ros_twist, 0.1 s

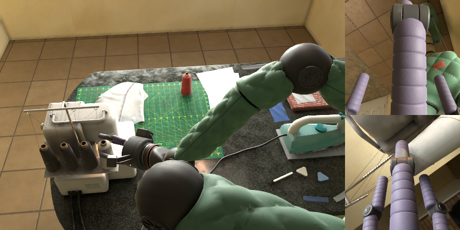R 720 -420 265, 77 -55 -32, -27 17 -95, 51. L 571 -20 427, 0 0 -100, 0 -100 0, 102. Camera 585 143 971, -6 -68 -73, -100 9 0

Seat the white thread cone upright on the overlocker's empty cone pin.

right_twist: {linear: {x: -0.099, y: 0.073, z: 0.062}, angular: {x: 0.00, y: 0.00, z: 0.00}}
right_gripper: {position: 0.091}
left_twist: {linear: {x: 0.000, y: 0.000, z: 0.000}, angular: {x: 0.00, y: 0.00, z: 0.00}}
left_gripper: {position: 0.102}
